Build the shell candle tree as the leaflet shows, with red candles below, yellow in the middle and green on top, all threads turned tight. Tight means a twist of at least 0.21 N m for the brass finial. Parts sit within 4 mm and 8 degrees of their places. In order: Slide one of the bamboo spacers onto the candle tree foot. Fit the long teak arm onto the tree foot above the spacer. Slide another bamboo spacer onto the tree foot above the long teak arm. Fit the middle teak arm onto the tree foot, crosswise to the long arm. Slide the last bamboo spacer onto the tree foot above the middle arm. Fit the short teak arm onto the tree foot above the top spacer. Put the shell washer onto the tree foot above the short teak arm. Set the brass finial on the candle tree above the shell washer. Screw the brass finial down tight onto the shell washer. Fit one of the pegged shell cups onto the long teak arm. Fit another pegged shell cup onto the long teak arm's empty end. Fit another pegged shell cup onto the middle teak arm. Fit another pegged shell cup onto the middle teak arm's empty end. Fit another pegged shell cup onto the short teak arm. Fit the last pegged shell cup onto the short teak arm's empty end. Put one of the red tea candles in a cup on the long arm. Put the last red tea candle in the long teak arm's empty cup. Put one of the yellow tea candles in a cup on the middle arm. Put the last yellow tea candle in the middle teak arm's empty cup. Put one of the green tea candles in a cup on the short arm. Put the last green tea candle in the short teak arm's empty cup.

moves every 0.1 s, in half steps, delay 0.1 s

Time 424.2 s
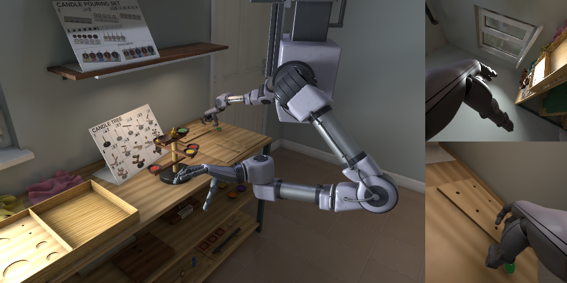C526 R498692707498600501413497549029t515516608i524576610m505543574r489540566l473538559e574617640 L488633441434561456574562475096t515512623i526395624m505394625r484394622l460398603e609613417

B475457500
B481467500
B488479500
hold
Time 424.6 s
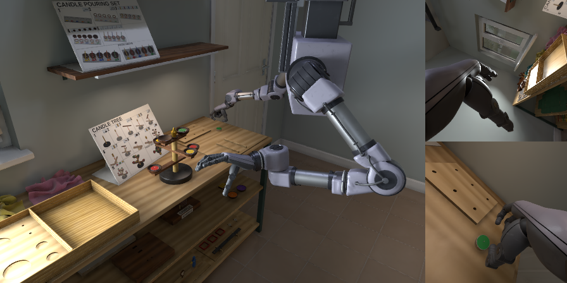C526 R513692725498600501413497549029t515516608i524576610m505543574r489540566l473538559e587617657 L502633458434561456574562475096t515512623i526395624m505394625r484394622l460398603e623613434

hold
hold
hold
hold
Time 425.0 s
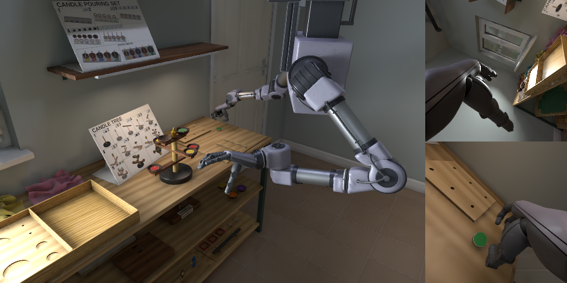C526 R513692725498600501413497549029t515516608i524576610m505543574r489540566l473538559e589617658 L503633459434561456574563475096t515512623i526395624m505394625r484394622l460398603e624613436

hold
hold
hold
R500502500
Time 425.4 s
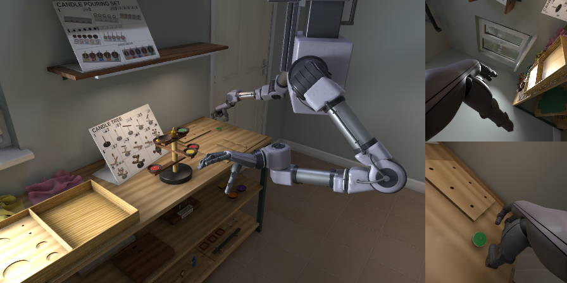C526 R513692726498600501413497549029t515516608i524576610m505543574r489540566l473538559e589617658 L503633459434561456574563475096t515512623i526395624m505394625r484394622l460398603e624613436

R496516494
R493532486
R491546484
R493554490
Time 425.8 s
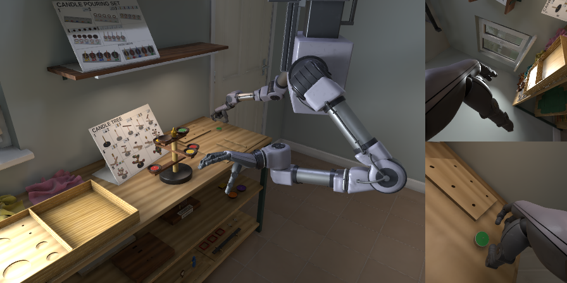C526 R513695724498600501413497549029t515516608i524576610m505543574r489540566l473538559e586619657 L503633460434561456574563475096t515512623i526395624m505394625r484394622l460398603e624613436

R496546496
R498534498
R500518500
hold
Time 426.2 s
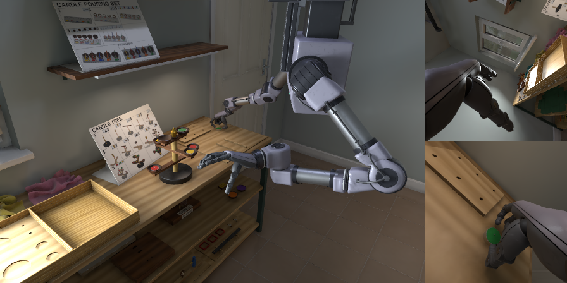C526 R512705723498600501413497548029t515516608i524576610m505543574r489540566l473538559e577620653 L503633460434561456574563475096t515512623i526395624m505394625r484394622l460398603e624613436

hold
hold
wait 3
R498500500
hold
